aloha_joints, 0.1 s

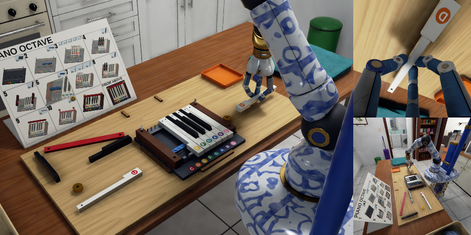R joints -13 36 -55 115 39 49 -65, 415 -209 59, 0 -1 -100, 100 2 0, 12, tips 0 -17 147, 9 8 145, -10 8 145. Torso joints 477. Base. Camera -248 689 765, 62 -51 -59, -64 -76 -2
[-0.229, 0.625, -0.959, 2.006, 0.681, 0.861, -1.135, 0.08, 0.000, -0.017, 0.147, 0.009, 0.008, 0.145, -0.010, 0.008, 0.145, 0.477, 0.000, 0.000, 0.000]

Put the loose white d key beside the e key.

[-0.362, 0.550, -1.019, 2.031, 0.597, 0.892, -1.133, 0.00, 0.000, -0.008, 0.143, 0.005, 0.003, 0.142, -0.006, 0.003, 0.143, 0.477, 0.000, 0.000, 0.000]
